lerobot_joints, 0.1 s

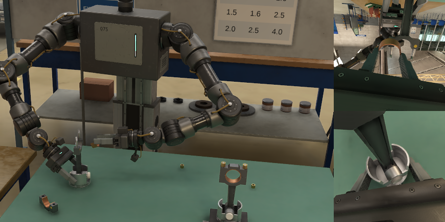R joints 66 25 -112 80 -10 16 -124, 518 -12 33, 3 82 -57, 100 -3 0, 80. L joints 40 45 -77 106 -5 16 36, 463 49 172, 21 -97 -9, 96 19 18, 48. Torso joints 794. Camera 1977 725 969, -89 -24 -38, -28 96 4
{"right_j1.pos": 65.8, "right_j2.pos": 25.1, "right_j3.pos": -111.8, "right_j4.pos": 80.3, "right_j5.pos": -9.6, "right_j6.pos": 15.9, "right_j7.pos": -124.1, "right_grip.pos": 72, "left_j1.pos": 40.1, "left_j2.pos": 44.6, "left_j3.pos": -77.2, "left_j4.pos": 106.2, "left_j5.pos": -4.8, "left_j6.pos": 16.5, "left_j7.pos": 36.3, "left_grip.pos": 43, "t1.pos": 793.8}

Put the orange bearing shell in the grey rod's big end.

{"right_j1.pos": 65.6, "right_j2.pos": 25.0, "right_j3.pos": -111.7, "right_j4.pos": 80.1, "right_j5.pos": -9.5, "right_j6.pos": 16.3, "right_j7.pos": -124.1, "right_grip.pos": 60, "left_j1.pos": 35.2, "left_j2.pos": 39.6, "left_j3.pos": -72.6, "left_j4.pos": 100.0, "left_j5.pos": 2.3, "left_j6.pos": 24.4, "left_j7.pos": 41.3, "left_grip.pos": 32, "t1.pos": 793.9}
